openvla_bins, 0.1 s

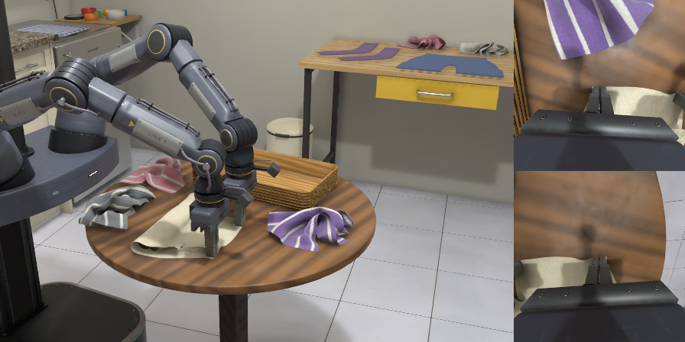R -101 179 1420, 0 92 39, -33 37 -87, 2. L -41 121 1556, 1 92 39, -37 36 -86, 2. Camera 731, 0 -92 -39

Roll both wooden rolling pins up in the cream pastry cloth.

128 128 128 128 128 128 0 128 128 128 128 128 128 0
